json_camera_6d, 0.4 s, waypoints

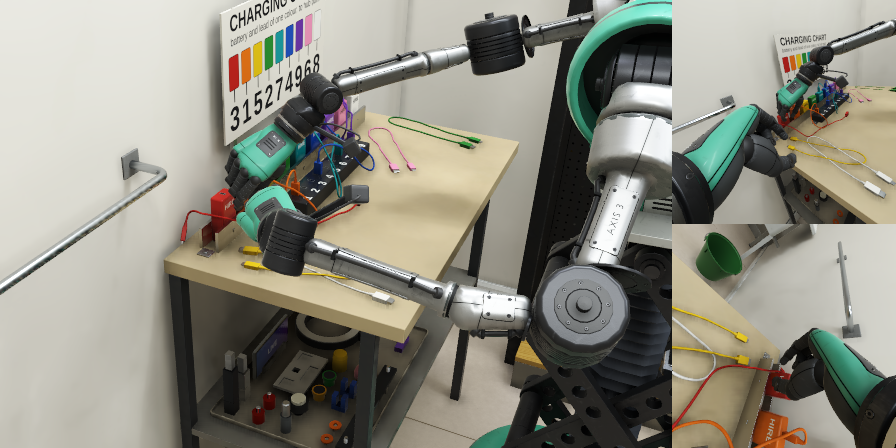R -152 -41 1362, -41 63 66, -57 39 -73, 12, tips 15 28 125, 15 65 125, 6 44 74, -10 40 66, -21 39 60. L -64 10 1148, 16 39 91, 52 75 -41, 14, tips 15 -27 125, 15 -68 126, 7 -43 74, -10 -41 66, -21 -39 60. Base. Camera 744, 4 -87 -50
{"right": {"position": [-0.152, -0.041, 1.362], "rotation": [0.717, 0.669, -0.198, -0.565, 0.391, -0.727], "gripper": 0.012, "thumb": [0.015, 0.028, 0.125], "index": [0.015, 0.065, 0.125], "middle": [0.006, 0.044, 0.074], "ring": [-0.010, 0.040, 0.066], "little": [-0.021, 0.039, 0.060]}, "left": {"position": [-0.064, 0.010, 1.148], "rotation": [0.841, -0.535, 0.080, 0.517, 0.752, -0.410], "gripper": 0.014, "thumb": [0.015, -0.027, 0.125], "index": [0.015, -0.068, 0.126], "middle": [0.007, -0.043, 0.074], "ring": [-0.010, -0.041, 0.066], "little": [-0.021, -0.039, 0.060]}, "base": [0.000, 0.000, 0.000]}

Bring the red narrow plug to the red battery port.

{"right": {"position": [-0.156, -0.004, 1.383], "rotation": [0.715, 0.675, -0.183, -0.558, 0.393, -0.731], "gripper": 0.012, "thumb": [0.014, 0.028, 0.125], "index": [0.014, 0.066, 0.126], "middle": [0.006, 0.044, 0.074], "ring": [-0.010, 0.040, 0.066], "little": [-0.021, 0.039, 0.061]}, "left": {"position": [-0.064, 0.010, 1.148], "rotation": [0.841, -0.535, 0.080, 0.517, 0.752, -0.409], "gripper": 0.014, "thumb": [0.015, -0.027, 0.125], "index": [0.015, -0.067, 0.126], "middle": [0.007, -0.043, 0.074], "ring": [-0.010, -0.041, 0.066], "little": [-0.021, -0.039, 0.060]}, "base": [0.000, 0.000, 0.000]}
